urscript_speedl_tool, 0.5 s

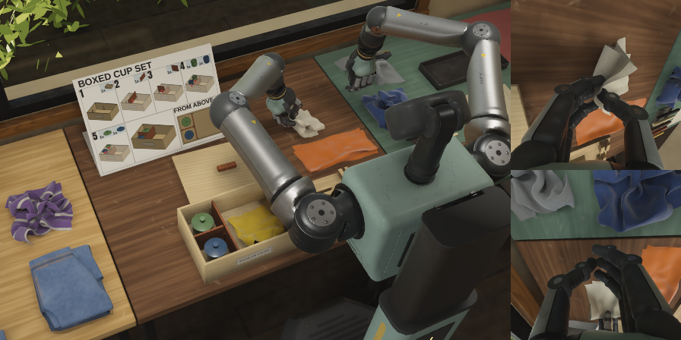R 399 1448 1524, -6 99 13, 43 14 -89, 0, tips 0 -7 145, 23 3 146, 0 7 148, -23 2 146. L 191 1496 1409, 34 92 18, 83 -39 40, 0, tips 0 10 144, 23 4 144, 0 -8 147, -23 0 145. Base. Camera 1554, 4 78 62, 100 -5 0

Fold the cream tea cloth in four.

speedl(in_tool([-0.001, 0.000, 0.000, 0.00, 0.00, 0.00]), a=5) # right
rq_move(255) # right
set_thumb([0.000, 0.000, 0.000]) # right
set_index([0.000, 0.000, 0.000]) # right
set_middle([0.000, 0.000, 0.000]) # right
set_ring([0.000, 0.000, 0.000]) # right
speedl(in_tool([0.003, -0.060, 0.006, -0.11, 0.00, 0.00]), a=5) # left
rq_move(255) # left
set_thumb([0.000, 0.000, 0.000]) # left
set_index([0.000, 0.000, 0.000]) # left
set_middle([0.000, 0.000, 0.000]) # left
set_ring([0.000, 0.000, 0.000]) # left
set_base([0.000, 0.000, 0.000])
